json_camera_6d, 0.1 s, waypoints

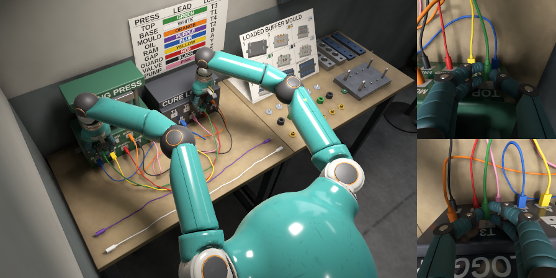R -26 -129 1279, -6 61 79, -83 40 -38, 6, tips 0 -12 145, 12 11 146, -12 11 147. L -366 43 1122, -7 60 79, -83 40 -38, 6, tips 0 12 145, 12 -11 147, -12 -11 146. Base. Camera 1025, 5 -62 -78
{"right": {"position": [-0.026, -0.129, 1.279], "rotation": [0.551, 0.682, -0.481, -0.832, 0.404, -0.381], "gripper": 0.006, "thumb": [0.000, -0.012, 0.145], "index": [0.012, 0.011, 0.146], "middle": [-0.012, 0.011, 0.147]}, "left": {"position": [-0.366, 0.043, 1.122], "rotation": [0.550, 0.688, -0.473, -0.832, 0.404, -0.380], "gripper": 0.006, "thumb": [0.000, 0.012, 0.145], "index": [0.012, -0.011, 0.147], "middle": [-0.012, -0.011, 0.146]}, "base": [0.000, 0.000, 0.000]}

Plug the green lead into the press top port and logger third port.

{"right": {"position": [-0.028, -0.131, 1.283], "rotation": [0.553, 0.681, -0.480, -0.830, 0.399, -0.389], "gripper": 0.000, "thumb": [0.000, 0.009, 0.135], "index": [0.012, -0.005, 0.139], "middle": [-0.012, -0.006, 0.140]}, "left": {"position": [-0.364, 0.045, 1.122], "rotation": [0.564, 0.684, -0.463, -0.822, 0.410, -0.395], "gripper": 0.000, "thumb": [0.000, -0.009, 0.134], "index": [0.012, 0.005, 0.140], "middle": [-0.012, 0.005, 0.139]}, "base": [0.000, 0.000, 0.000]}
